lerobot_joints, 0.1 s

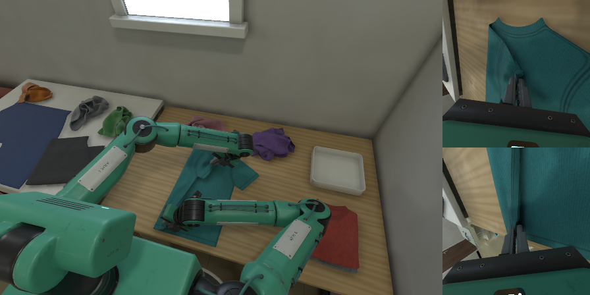R joints 65 27 -91 136 53 -60 110, 309 71 28, -1 64 -77, 0 -77 -64, 4. L joints 94 -10 -117 62 93 -106 69, 612 -17 32, 0 64 -76, 0 -76 -64, 5. Torso joints 505. Base. Camera 50 -264 871, 60 22 -77, 28 -96 -5
{"right_j1.pos": 65.1, "right_j2.pos": 27.4, "right_j3.pos": -90.7, "right_j4.pos": 136.4, "right_j5.pos": 53.4, "right_j6.pos": -59.8, "right_j7.pos": 109.9, "right_grip.pos": 4, "left_j1.pos": 94.5, "left_j2.pos": -10.2, "left_j3.pos": -116.9, "left_j4.pos": 62.1, "left_j5.pos": 93.3, "left_j6.pos": -105.5, "left_j7.pos": 68.6, "left_grip.pos": 4, "t1.pos": 504.8, "forward.pos": 0.0, "left.pos": 0.0, "turn_left.pos": 0.0}

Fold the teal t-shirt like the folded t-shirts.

{"right_j1.pos": 65.5, "right_j2.pos": 27.4, "right_j3.pos": -91.3, "right_j4.pos": 136.3, "right_j5.pos": 53.2, "right_j6.pos": -59.3, "right_j7.pos": 110.3, "right_grip.pos": 0, "left_j1.pos": 94.4, "left_j2.pos": -10.2, "left_j3.pos": -116.9, "left_j4.pos": 62.0, "left_j5.pos": 93.3, "left_j6.pos": -105.5, "left_j7.pos": 68.6, "left_grip.pos": 6, "t1.pos": 505.3, "forward.pos": 0.0, "left.pos": 0.0, "turn_left.pos": 0.0}
